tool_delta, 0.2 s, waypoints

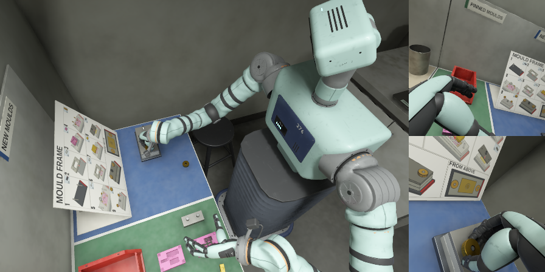R -204 815 529, 1 100 -1, -75 1 66, 21, tips 11 21 105, 20 55 105, 5 54 105. L 22 653 159, -49 44 75, 79 -15 60, 81, tips 13 10 103, 18 -89 104, 3 -89 105. Base. Camera 1682, 4 81 59, 100 -4 0

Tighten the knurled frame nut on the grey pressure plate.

R501498499499500536485t504508498i500497499m500498499 L500499500500500500500 B500500500
